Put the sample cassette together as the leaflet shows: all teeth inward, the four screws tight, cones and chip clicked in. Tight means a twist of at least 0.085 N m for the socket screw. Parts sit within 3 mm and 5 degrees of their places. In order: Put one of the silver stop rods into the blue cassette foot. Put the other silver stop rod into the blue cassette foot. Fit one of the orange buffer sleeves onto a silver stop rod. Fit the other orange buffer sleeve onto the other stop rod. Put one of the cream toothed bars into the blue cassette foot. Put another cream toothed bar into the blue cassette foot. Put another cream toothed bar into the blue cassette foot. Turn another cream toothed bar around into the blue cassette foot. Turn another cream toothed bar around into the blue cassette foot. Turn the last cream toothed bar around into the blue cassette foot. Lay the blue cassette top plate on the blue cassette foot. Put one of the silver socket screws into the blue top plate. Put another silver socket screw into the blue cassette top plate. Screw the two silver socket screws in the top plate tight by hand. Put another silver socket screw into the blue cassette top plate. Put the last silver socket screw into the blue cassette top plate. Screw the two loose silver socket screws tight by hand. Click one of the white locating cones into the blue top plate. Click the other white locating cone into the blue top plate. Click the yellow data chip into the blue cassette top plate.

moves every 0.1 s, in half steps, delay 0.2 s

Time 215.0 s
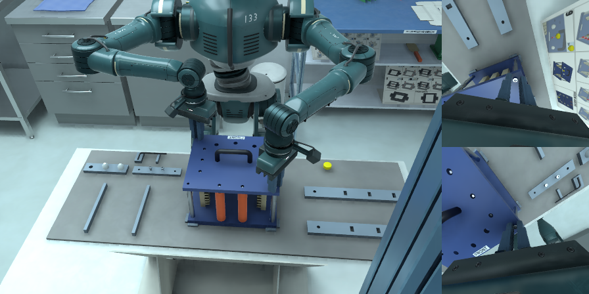C542 R473686462500600500419500558009e401627484 L524686411500600500445499417017e579628463

R501500498498624499500 L500500500500376500500
R500500497500624500500 L500500500500376500500
R500500497500624500500 L498500499500376500500
R500500497500624500500 L500500497500376500500e499492502
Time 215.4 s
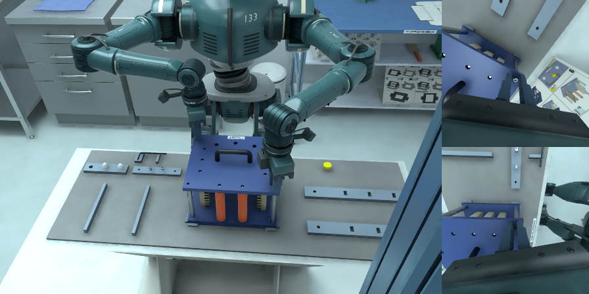C542 R473686462500600500495500600009e401626484 L524686411500600500531499405017e578628463

R500500497498626499500 L501500498500374500500
R500500497498626499500e502490501 L501500498500374500500
R500500497500624500500 L500502500500376500500
R500500497500624500500 L498500499500376500500
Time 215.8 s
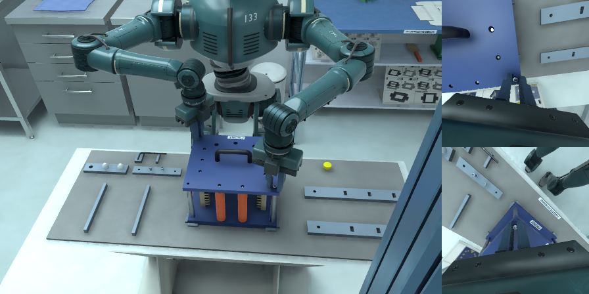C542 R473686462500600501575499566009e401625484 L524686411500600500594499465017e578626463

R500500497499626502500 L498500499500376500500
R500500497499626502500 L500500500500376500500
R500500497500624500500e502488501 L503500500500376500500e500490500
R500500497500624500500 L501500498500374500500
